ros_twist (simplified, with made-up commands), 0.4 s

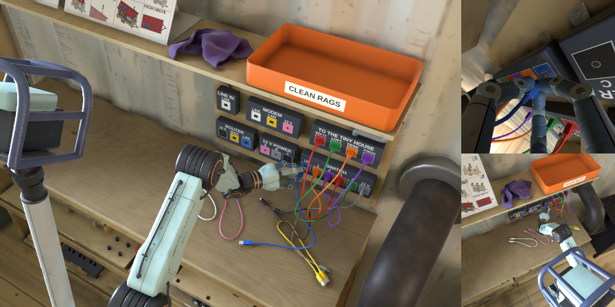R 703 -87 140, 78 -62 -9, 33 27 90, 8, tips 0 -13 146, 8 4 145, -11 7 146. Base. Camera -358 -457 1298, 61 37 -70, 52 -86 0

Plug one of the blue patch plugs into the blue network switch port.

twist: {linear: {x: 0.010, y: -0.007, z: 0.005}, angular: {x: 0.00, y: 0.00, z: 0.00}}
gripper: {position: 0.000}
thumb: {thumb_x: 0.000, thumb_y: 0.000, thumb_z: 0.000}
index: {index_x: 0.003, index_y: 0.002, index_z: 0.000}
middle: {middle_x: -0.003, middle_y: 0.002, middle_z: 0.003}
cmd_vel: {linear: {x: 0.000, y: 0.000}, angular: {z: 0.000}}
